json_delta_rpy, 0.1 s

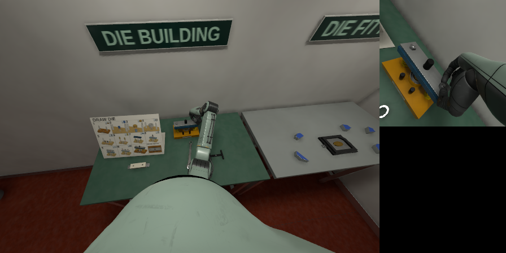R 715 -109 112, -1 0 -100, 90 43 0, 3, tips 19 40 128, 26 72 131, 8 53 86, -13 49 78. Base. Head -6 52. Camera 104 -7 846, 61 -6 -79, -10 -99 0

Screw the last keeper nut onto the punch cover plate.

{"arm": {"grip": 0.00, "thumb": {"thumb_x": -0.7, "thumb_y": -4.3, "thumb_z": 1.2}, "index": {"index_x": -1.0, "index_y": 5.4, "index_z": 1.0}}}
